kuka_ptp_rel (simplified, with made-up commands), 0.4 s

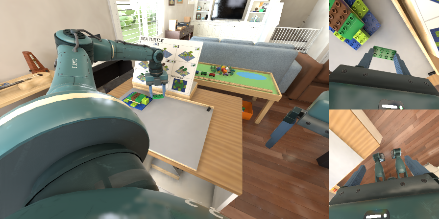R joints 104 17 -77 105 -72 103 -88, 352 -8 247, 0 0 -100, 0 -100 0, 110. L joints -34 106 18 83 107 -74 59, 409 551 85, 1 -2 -100, 88 -48 2, 57. Torso joints 328. Base. Head 52 40. Camera 81 67 465, 47 60 -64, 79 -61 0

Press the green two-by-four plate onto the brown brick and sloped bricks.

R: PTP_REL {A1 -0.04, A2 0.08, A3 0.00, A4 0.03, A5 -0.02, A6 -0.02, A7 -0.05}
L: PTP_REL {A1 20.12, A2 -20.72, A3 2.09, A4 -7.39, A5 -22.24, A6 -18.99, A7 -39.21}
L: GRIP(46.9)
